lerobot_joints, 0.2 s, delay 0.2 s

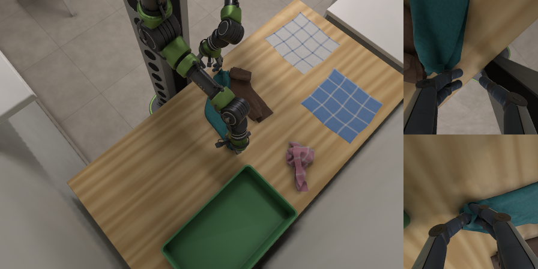R joints 12 -10 86 -17 -47 -148, 405 -308 801, -10 7 -99, -81 58 12, 0, tips 0 -3 145, 12 5 147, -12 9 145. L joints -62 -14 91 40 -84 77, 146 -44 816, 1 0 -100, -93 -38 -1, 29, tips 0 24 146, 12 -22 147, -12 -23 146. Torso joints 784. Base. Camera 441 -624 1750, -16 29 -94, 86 51 1
{"right_j1.pos": 12.1, "right_j2.pos": -9.9, "right_j3.pos": 86.1, "right_j4.pos": -17.3, "right_j5.pos": -46.8, "right_j6.pos": -147.8, "right_grip.pos": 0, "right_thumb_x.pos": 0.0, "right_thumb_y.pos": -3.5, "right_thumb_z.pos": 144.7, "right_index_x.pos": 11.5, "right_index_y.pos": 5.1, "right_index_z.pos": 147.3, "right_middle_x.pos": -11.5, "right_middle_y.pos": 8.9, "right_middle_z.pos": 145.5, "left_j1.pos": -61.5, "left_j2.pos": -14.1, "left_j3.pos": 91.3, "left_j4.pos": 39.6, "left_j5.pos": -83.9, "left_j6.pos": 76.9, "left_grip.pos": 23, "left_thumb_x.pos": 0.0, "left_thumb_y.pos": 23.8, "left_thumb_z.pos": 145.7, "left_index_x.pos": 11.5, "left_index_y.pos": -22.3, "left_index_z.pos": 146.6, "left_middle_x.pos": -11.5, "left_middle_y.pos": -22.6, "left_middle_z.pos": 146.2, "t1.pos": 783.6, "forward.pos": 0.0, "left.pos": 0.0, "turn_left.pos": 0.0}

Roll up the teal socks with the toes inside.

{"right_j1.pos": 12.1, "right_j2.pos": -9.8, "right_j3.pos": 85.8, "right_j4.pos": -17.4, "right_j5.pos": -46.6, "right_j6.pos": -147.7, "right_grip.pos": 0, "right_thumb_x.pos": 0.0, "right_thumb_y.pos": 19.8, "right_thumb_z.pos": 130.3, "right_index_x.pos": 11.5, "right_index_y.pos": -16.8, "right_index_z.pos": 135.6, "right_middle_x.pos": -11.5, "right_middle_y.pos": -8.5, "right_middle_z.pos": 137.5, "left_j1.pos": -55.4, "left_j2.pos": -18.1, "left_j3.pos": 96.7, "left_j4.pos": 40.5, "left_j5.pos": -80.8, "left_j6.pos": 83.1, "left_grip.pos": 27, "left_thumb_x.pos": 0.0, "left_thumb_y.pos": 25.8, "left_thumb_z.pos": 145.6, "left_index_x.pos": 11.5, "left_index_y.pos": -24.6, "left_index_z.pos": 146.6, "left_middle_x.pos": -11.5, "left_middle_y.pos": -24.9, "left_middle_z.pos": 146.2, "t1.pos": 783.5, "forward.pos": 0.0, "left.pos": 0.0, "turn_left.pos": 0.0}
